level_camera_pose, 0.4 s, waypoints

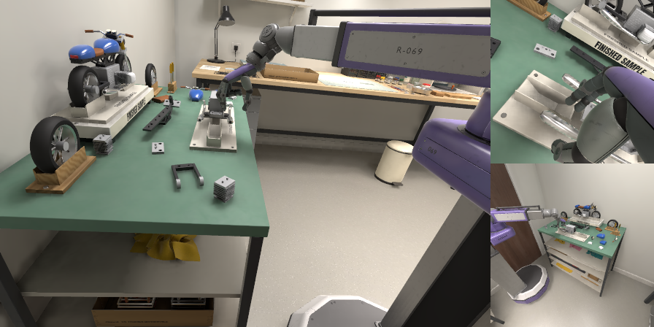R -9 230 788, 6 98 -21, -100 5 -5, 49, tips 15 16 122, 24 80 123, 6 80 123, -8 31 78, -18 32 69. Base. Camera 1201, 5 48 88, 99 -11 0
R498557447506598479400505495049t500500500i500500500m500500500r500500500l500500500 B500500500

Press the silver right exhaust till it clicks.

R504557460472595485404471498055t500497500i500503500m500502500l500500501
